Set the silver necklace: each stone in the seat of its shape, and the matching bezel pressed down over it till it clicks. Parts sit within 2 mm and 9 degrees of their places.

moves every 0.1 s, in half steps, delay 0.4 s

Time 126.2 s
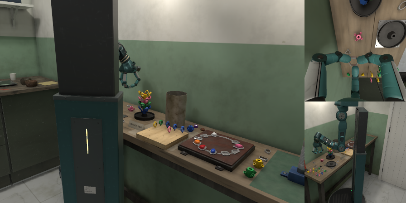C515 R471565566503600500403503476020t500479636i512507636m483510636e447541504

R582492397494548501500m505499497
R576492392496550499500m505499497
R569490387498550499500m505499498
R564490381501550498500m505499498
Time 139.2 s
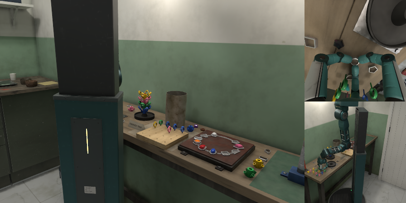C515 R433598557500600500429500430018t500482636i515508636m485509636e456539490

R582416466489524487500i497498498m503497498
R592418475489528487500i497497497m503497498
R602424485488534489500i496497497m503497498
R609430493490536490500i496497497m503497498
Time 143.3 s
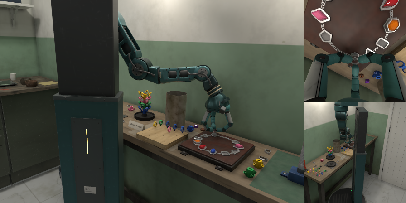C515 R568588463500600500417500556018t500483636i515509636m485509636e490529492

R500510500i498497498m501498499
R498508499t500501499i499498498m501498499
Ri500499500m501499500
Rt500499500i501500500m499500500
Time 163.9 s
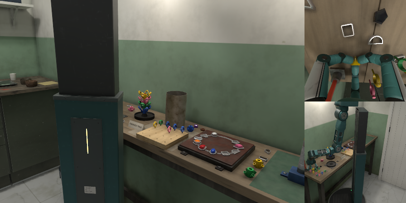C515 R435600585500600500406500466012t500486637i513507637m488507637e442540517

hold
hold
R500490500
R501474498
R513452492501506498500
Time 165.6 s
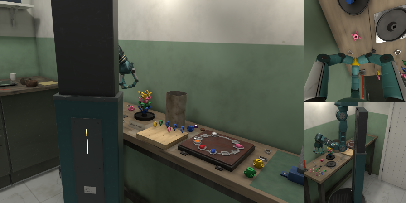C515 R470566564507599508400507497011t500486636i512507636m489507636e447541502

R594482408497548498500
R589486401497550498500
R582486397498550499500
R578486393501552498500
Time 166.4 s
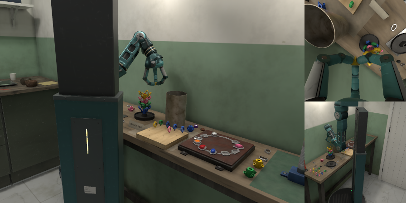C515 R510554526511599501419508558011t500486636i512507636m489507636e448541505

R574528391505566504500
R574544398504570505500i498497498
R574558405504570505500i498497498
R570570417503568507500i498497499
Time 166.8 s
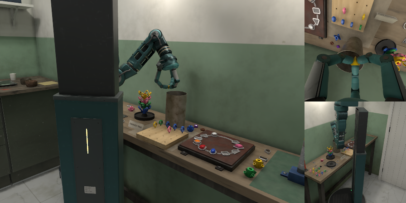C515 R525553501511599501450505587011t500486636i513507636m489507636e459540507

R566576427501566508500i498497499
R560576437500560507500i498497499
R553572447499552504500i498497498
R546566454500546503500i498497498
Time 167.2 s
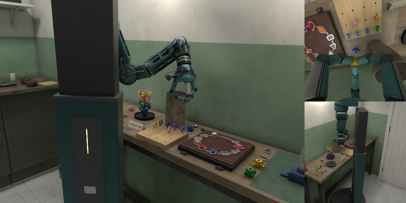C515 R540564480507600501499499600011t500486636i513507636m489507636e475536503

R537556463499540502500i498497498
R527542470499532502500i498497498
R516526482500520500500i498497498
R509512491498510499500i498497498
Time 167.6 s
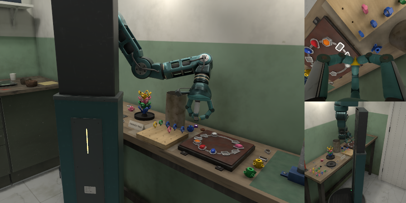C515 R552580467501600500540499591011t500486636i512507636m489507636e492528496

Ri498497499
R500500500500500500500i498497499
Ri498497499
Ri498497498
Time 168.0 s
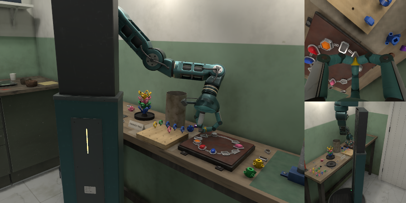C515 R557588462500600500558500581011t500486636i512507636m489507636e504518491

R500500500i498497498m501499499
Ri498497498m501499499
Ri498497498m501498499
Ri498497498m502498499
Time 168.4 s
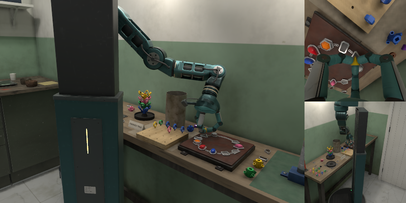C515 R558588462500600500559500581011t500486636i512507636m489507636e505517490

R500502500t500501499i499498498m501499499
R500508500i499498498m501499499
R502514501i499498499m501499499
R502516501i499498499m501499499
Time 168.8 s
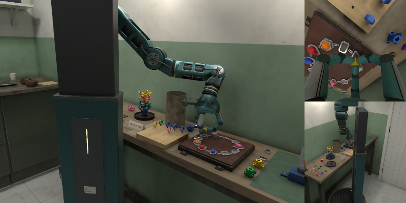C515 R558588462500600500559500581011t500486636i512507636m488507636e505517490

R502514501i499498499m501499499
R500512500i499498499m501499499
R499508502i499498499
R497506500t500501500i500499500m500500501
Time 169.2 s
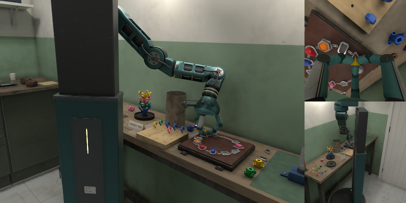C515 R558590462500600500559500581012t500486636i513507636m488507636e506516490

Rt500499500i501500500m499501501
Rt500498500i501501500m498501501
Rt500497500i502501500m497502501
Rm497502501
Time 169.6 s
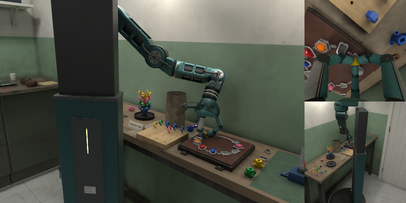C515 R558592462500600500559500581012t500486636i513507636m488507635e507515490

hold
Rm496502502
hold
Rm495503502
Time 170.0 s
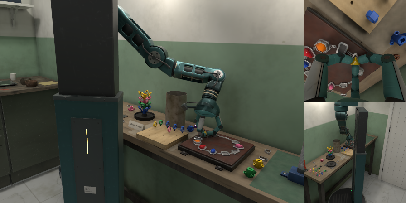C515 R558592462501600500559500581015t500483636i514508636m488507635e506515490

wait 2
R494490508500490500500t500497500i502501500m492505503
R488472516500480500500t500491500i508504500m486508503
R480452525501472498500t500486501i512507500m486508501
R472440532502466497500t500485506i515509508m487508507
R466434537502460497500t500483514i513507513m487507514
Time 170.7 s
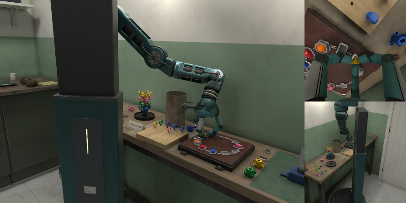C515 R558592462501600500559500581017t500483636i515509636m487508635e506516490

R461424543502452494500t500484514i516509514m489506512
R457416553501446491500t500483509i516510509m486508508
R452412566500440490500t500483503i517510504m485509503
R445414579497434488500t500482501i517510501m483510501
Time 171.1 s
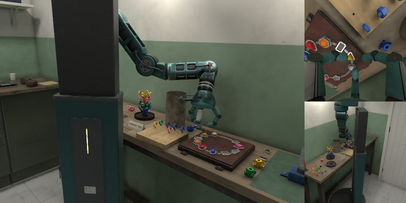C515 R554583467502600501542498591046t500469638i526515638m471517639e495526495

R440424593494432488500t500481500i516509500m484509500
R436440605489434492500t500481500i516509500m484509500
R433458612486436495500t500483500i516509500m484509500
R431472615484436498500t500487500i512507500m488507500
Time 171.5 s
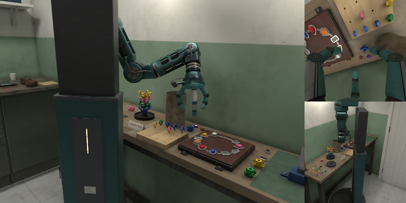C515 R545565478508600503503497600088t500448653i546526652m454526652e481534500

R427486615483436500500t500492500
R422496614483436500500t500497500
R416502609484436501500
R409508605486436502500
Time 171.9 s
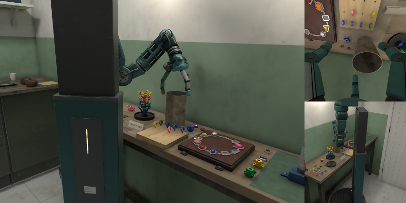C515 R532551500515599500455506589136t500423653i566538653m434538653e466539507

R405512599486436502500
R403514595486434502500
R399512592488434503500
R395512590489434502500
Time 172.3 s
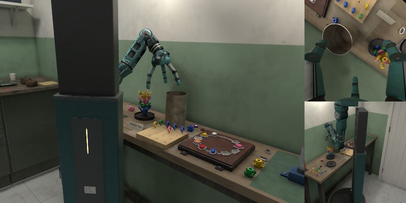C515 R515550524517598494419517557148t500416653i573542653m427542652e453541508

R392508587490434500500
R391504586490436500500
R390502583490438500500
R390500583488438499500
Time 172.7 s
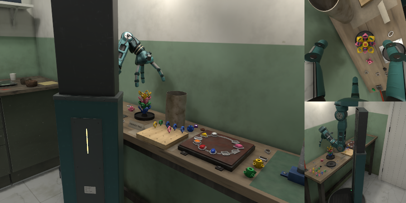C515 R494552545520598491403521510148t500416653i573542653m427542652e447541504

R389496585488440496500
R391494589487440493500
R393494593486442492500
R396494595483444493500
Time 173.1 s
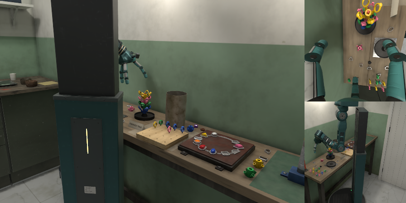C515 R471553563526596493410521462148t500416653i573542653m427542652e446541508

R401496599480444490500
R406500602478444489500
R409512605477446491500
R412526604476446492500
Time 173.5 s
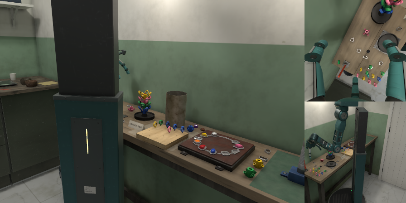C515 R448552582534594496436519425148t500416653i573542653m427542652e439539522

R425552594478450496500
R441580578482454501500
R468604554486462505500
R492620531490472507500
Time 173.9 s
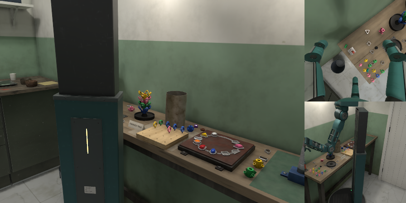C515 R426553606545589495478506403148t500416653i573542653m427542652e425529542

R505608514494480508500
R509580504498486506500
R509550501499492504500
R506530499
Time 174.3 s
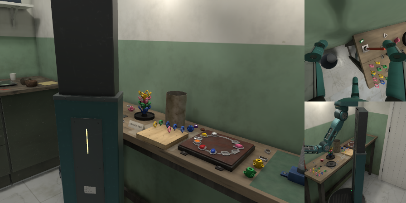C515 R416568620547588497506493400148t500416653i573542653m427542652e422525548

R503514500
R502504501500500500500
hold
R500500500
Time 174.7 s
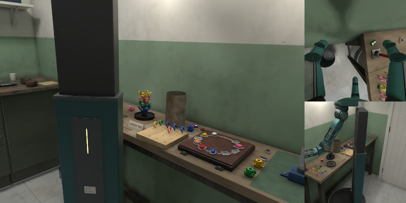C515 R417586622544590498517490402148t500416653i573542653m427542652e425526547

hold
hold
hold
hold
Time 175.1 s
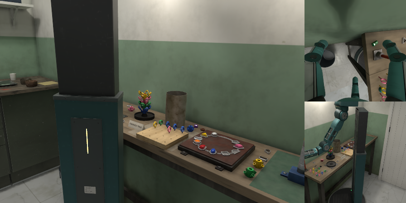C515 R417588622544590498518490402148t500416653i573542653m427542652e425526547

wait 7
R500524500
R500546500
R500550500
R500542503
R499534502
R499528502
R499522502
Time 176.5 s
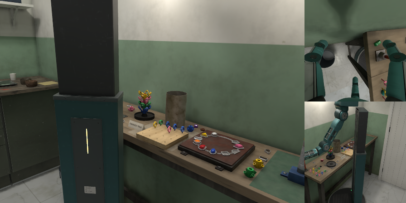C515 R418593622544590498518489402148t500416653i573542653m427542652e425525548

R500518500
R500512500
R500506500
R505504496
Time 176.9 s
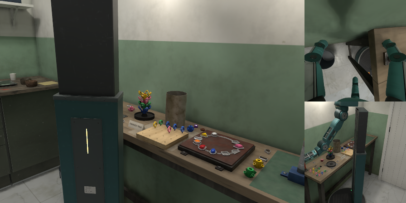C515 R417601622544590498518489402148t500416653i573542653m427542652e423523551

R510502490
R513500485
R515498486
R514500488
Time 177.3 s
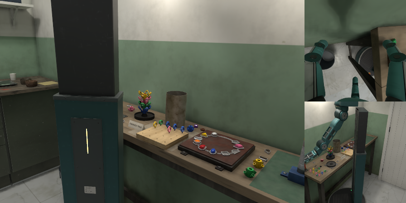C515 R417604622544590498518489402148t500416653i573542653m427542652e422521553

R512500487
R512500487
R514500488
R514500488
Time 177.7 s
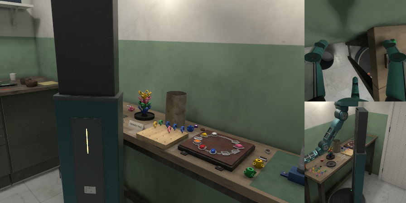C515 R420604620543590498518490402148t500416653i573542653m427542652e425525549

R513500489
R512500487
R511500488
hold
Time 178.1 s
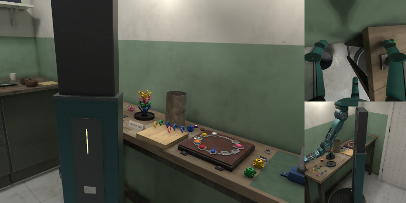C515 R423604617543590498518490402148t500416653i573542653m427542652e428528544

R501500498
hold
hold
R490500510
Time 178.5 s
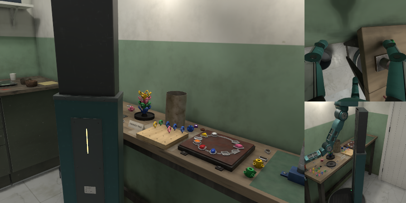C515 R426604614543590498518490402148t500416653i573542653m427542652e430531541

R481498519
R484494515
R494490505
R500480500
R502470497
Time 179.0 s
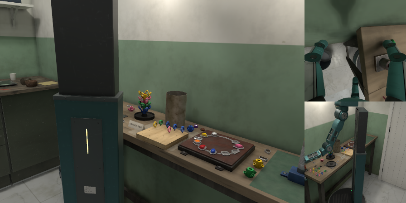C515 R425604615544590498518489402148t500416653i573542653m427542652e429530542

R502464497
R501464498
R500464500
R498460503500502500500
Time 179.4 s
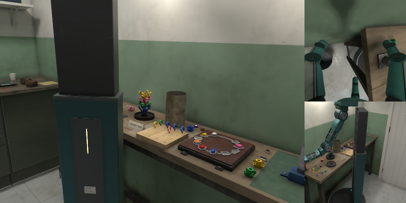C515 R423601617544590498518490402148t500416653i573542653m427542652e428529543

R487436511506506502500
R477408518513510507500
R473388517516514509500
R476382512515516511500
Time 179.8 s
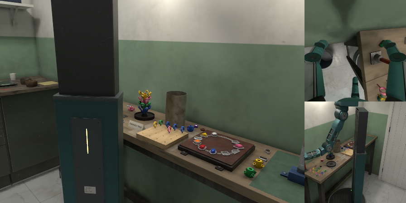C515 R423593617543590498518490402148t500416653i573542653m427542652e429530541

R488388496509518514500
R506404475506522519500
R528438451503528530500
R544476433501536540500
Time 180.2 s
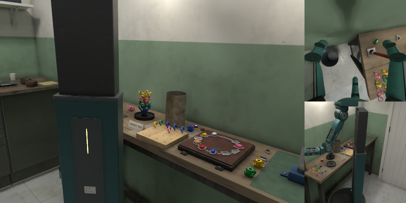C515 R419575620539592503511498401148t500416653i573542653m427542652e428530542

R558520424498546550500
R565554421495552561500
R566568429487550565500
R562568441483544561500
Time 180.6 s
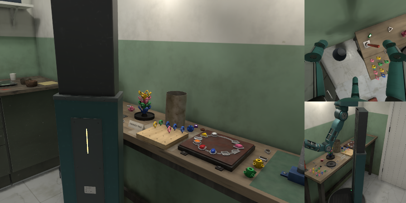C515 R419555615524597504494505400148t500416653i573542653m427542652e429530542

R551556460485532544500
R535540476490522525500
R518522489493512510500
R508510496496504502500
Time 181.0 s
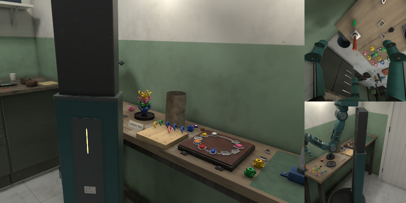C515 R431563598481598499459491409148t500416653i573542653m427542652e443538527

R504504498
hold
R502500501
hold
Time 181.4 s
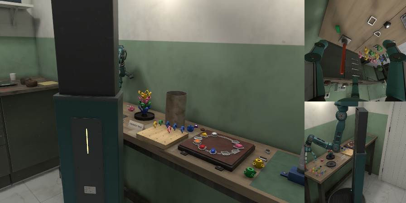C515 R438572592458591496448472419148t500416653i573542653m427542652e448540519

hold
hold
R498524499
R498546499
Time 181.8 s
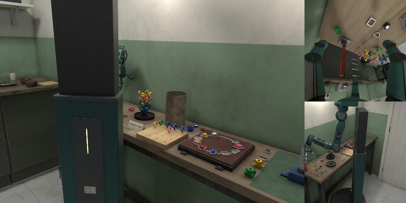C515 R439573592458591496447472420148t500416653i573542653m427542652e448540519

R498552499
R500544500
R500536500
R500528500
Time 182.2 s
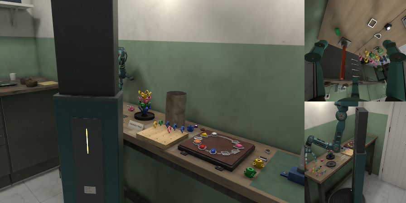C515 R439576592458591496448472420148t500416653i573542653m427542652e448540518

R500522500
R500516500
R500512500
R500508500
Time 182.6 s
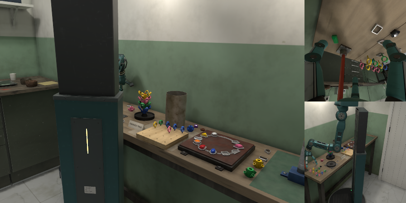C515 R439585592458591495448472420148t500416653i573542653m427542652e448540516

R496504492
R493500485
R491500481
R490500483
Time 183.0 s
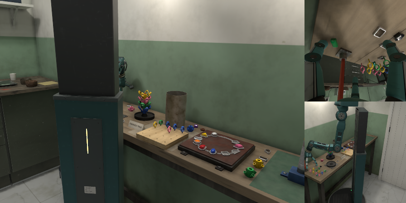C515 R439589592458591496448472420148t500416653i573542653m427542652e448540515

R490500483
R492500484
R492500484
R492500484
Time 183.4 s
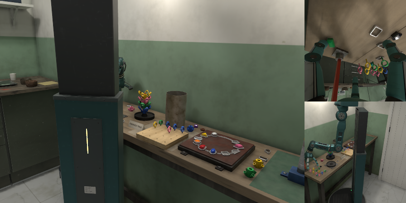C515 R437589589458591496447472420148t500416653i573542653m427542652e448541512

R495500489
R498500496
hold
hold
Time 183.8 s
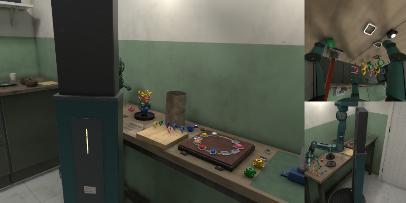C515 R435589585458591496447472420148t500416653i573542653m427542652e447541509

hold
R504500505
R505500506
R501500498
R495500489
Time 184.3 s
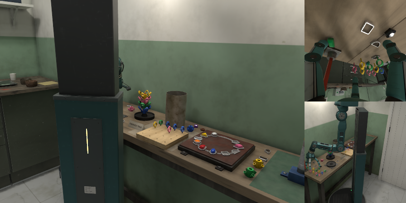C515 R435589584458591496447472420148t500416653i573542653m427542652e447541507

R492500484
R491500481
R490498483
R490500483
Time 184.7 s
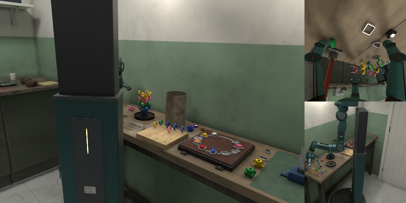C515 R435589585458591496448472420148t500416653i573542653m427542652e447541508

R490500483
R492500484
hold
hold
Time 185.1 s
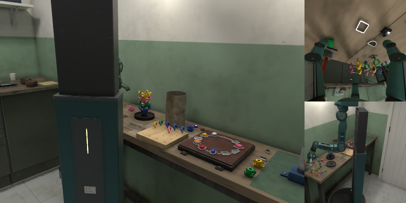C515 R433589581458591496447472420148t500416653i573542653m427542652e447541504

R500500500
hold
hold
hold
